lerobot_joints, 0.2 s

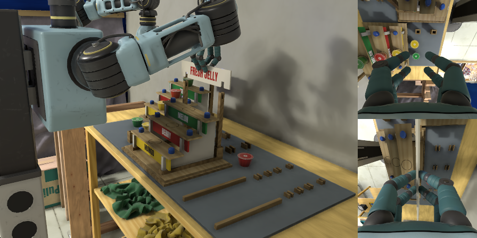R joints 112 14 -90 72 -67 102 -119, 484 -27 310, -8 2 -100, 100 -2 -8, 0, tips 19 -6 130, 19 8 130, -19 8 130, -19 -6 130. L joints 128 55 -104 113 -64 98 -123, 402 210 299, 0 0 -100, -100 0 0, 29, tips 18 23 131, 19 -23 131, -19 -22 131, -19 22 131. Torso joints 674. Base. Camera -164 -862 477, 53 79 -31, 84 -55 3
{"right_j1.pos": 111.6, "right_j2.pos": 14.0, "right_j3.pos": -90.0, "right_j4.pos": 71.6, "right_j5.pos": -67.0, "right_j6.pos": 102.2, "right_j7.pos": -118.6, "right_grip.pos": 0, "right_thumb_x.pos": 19.1, "right_thumb_y.pos": -5.5, "right_thumb_z.pos": 130.2, "right_index_x.pos": 18.6, "right_index_y.pos": 7.7, "right_index_z.pos": 130.4, "right_middle_x.pos": -18.6, "right_middle_y.pos": 7.7, "right_middle_z.pos": 130.1, "right_ring_x.pos": -18.6, "right_ring_y.pos": -5.6, "right_ring_z.pos": 130.2, "left_j1.pos": 127.6, "left_j2.pos": 55.4, "left_j3.pos": -103.7, "left_j4.pos": 113.2, "left_j5.pos": -63.8, "left_j6.pos": 98.2, "left_j7.pos": -122.7, "left_grip.pos": 26, "left_thumb_x.pos": 18.4, "left_thumb_y.pos": 22.5, "left_thumb_z.pos": 130.8, "left_index_x.pos": 18.6, "left_index_y.pos": -22.6, "left_index_z.pos": 131.2, "left_middle_x.pos": -18.6, "left_middle_y.pos": -22.3, "left_middle_z.pos": 131.1, "left_ring_x.pos": -18.6, "left_ring_y.pos": 22.2, "left_ring_z.pos": 130.7, "t1.pos": 674.0, "forward.pos": 0.0, "left.pos": 0.0, "turn_left.pos": 0.0}

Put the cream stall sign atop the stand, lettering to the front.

{"right_j1.pos": 111.2, "right_j2.pos": 14.3, "right_j3.pos": -90.1, "right_j4.pos": 72.3, "right_j5.pos": -67.2, "right_j6.pos": 101.8, "right_j7.pos": -118.7, "right_grip.pos": 0, "right_thumb_x.pos": 19.5, "right_thumb_y.pos": 18.5, "right_thumb_z.pos": 115.2, "right_index_x.pos": 17.6, "right_index_y.pos": -27.4, "right_index_z.pos": 105.4, "right_middle_x.pos": -19.6, "right_middle_y.pos": -25.2, "right_middle_z.pos": 105.1, "right_ring_x.pos": -18.6, "right_ring_y.pos": 27.8, "right_ring_z.pos": 104.4, "left_j1.pos": 127.7, "left_j2.pos": 55.5, "left_j3.pos": -103.7, "left_j4.pos": 113.3, "left_j5.pos": -63.8, "left_j6.pos": 98.2, "left_j7.pos": -122.7, "left_grip.pos": 26, "left_thumb_x.pos": 18.4, "left_thumb_y.pos": 22.4, "left_thumb_z.pos": 130.7, "left_index_x.pos": 18.6, "left_index_y.pos": -23.7, "left_index_z.pos": 131.2, "left_middle_x.pos": -18.6, "left_middle_y.pos": -22.2, "left_middle_z.pos": 131.0, "left_ring_x.pos": -18.6, "left_ring_y.pos": 21.7, "left_ring_z.pos": 130.7, "t1.pos": 674.1, "forward.pos": 0.1, "left.pos": 0.0, "turn_left.pos": 0.0}
